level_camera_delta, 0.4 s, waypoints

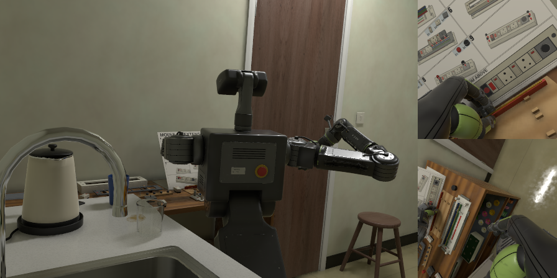R 405 292 1756, -95 29 -7, 20 81 56, 96, tips 15 -12 123, 21 106 124, 4 106 125, -13 107 122, -28 104 102. L 39 514 2029, -10 98 17, 54 20 -82, 0, tips 15 -41 123, 22 -54 124, 7 -54 125, -10 -40 63, -21 -39 57. Base. Camera 534, 1 14 99, 100 -6 0

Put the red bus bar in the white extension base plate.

R500500500500500500500t500500500i500500500m500500500r500500500l500500500 L502459488499511500500t505468482i498517491m497518489r500499495l500500496 B500500500
